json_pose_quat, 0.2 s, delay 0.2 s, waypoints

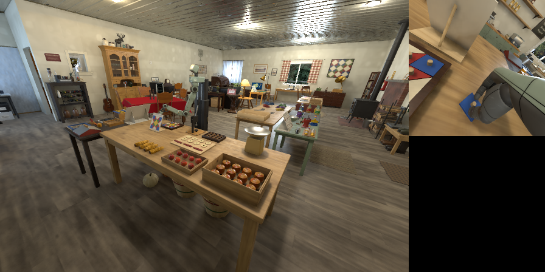R 569 -290 28, 1 -1 -100, 99 -17 1, 10, tips 20 36 149, 21 77 150, 8 52 90, -14 48 80. Base. Camera 2026 1592 756, -76 -53 -38, -58 81 3
{"arm": {"position": [0.569, -0.290, 0.028], "rotation": [0.004, 0.765, 0.644, 0.001], "gripper": 0.010, "thumb": [0.020, 0.036, 0.149], "index": [0.021, 0.077, 0.150], "middle": [0.008, 0.052, 0.090], "ring": [-0.014, 0.048, 0.080]}, "base": [0.000, 0.000, 0.000]}

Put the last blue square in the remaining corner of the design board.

{"arm": {"position": [0.569, -0.291, 0.026], "rotation": [0.006, 0.766, 0.643, 0.002], "gripper": 0.003, "thumb": [0.020, 0.040, 0.149], "index": [0.021, 0.073, 0.150], "middle": [0.008, 0.052, 0.089], "ring": [-0.014, 0.049, 0.079]}}
